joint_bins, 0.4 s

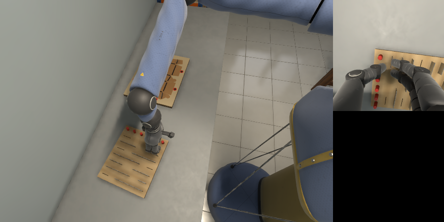R joints 85 24 -109 108 -71 -11 89, 642 -32 66, 0 0 -100, 10 99 0, 11, tips 0 -17 177, 15 16 178, -15 16 178. Torso joints 825. Base. Camera 495 258 904, 14 -48 -86, -97 -22 -4

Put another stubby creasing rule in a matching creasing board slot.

125 126 129 126 129 126 138 18 128 128 128 128 128 128 128 128 128 128 128 128 128
